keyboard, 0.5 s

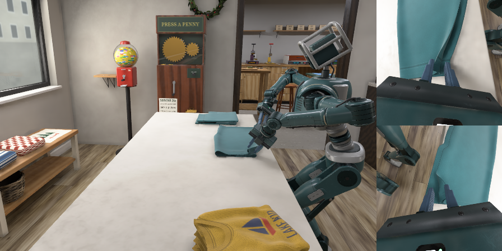R 450 453 1648, -33 78 -53, -80 -54 -28, 26. L 305 456 1238, -27 78 57, 75 54 -38, 26. Base. Camera 1296, 0 27 96, 100 0 0

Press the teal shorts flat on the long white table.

R> d21 r10 w8 i3 l8 z3 L> d20 r11 s10 k4 l8 z3
